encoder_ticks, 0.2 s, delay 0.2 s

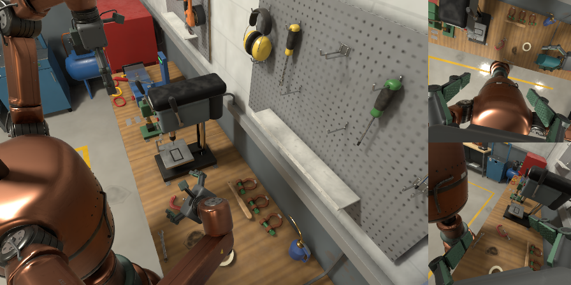R joints 111 85 -123 109 -10 57 -133, 451 -154 1455, -14 80 -59, 78 46 43, 138. L joints 162 56 -122 78 -27 108 -137, 341 97 1783, 0 0 -100, 0 -100 0, 138. Torso joints 710. Camera 347 -674 2211, 29 65 -71, 91 -42 -1
3306,3016,644,3285,1934,2701,538,138,3891,2680,662,2936,1745,3276,485,138,710

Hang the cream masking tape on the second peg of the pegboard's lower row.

3068,3047,688,3397,2073,2350,528,138,3890,2681,662,2937,1745,3275,485,138,710
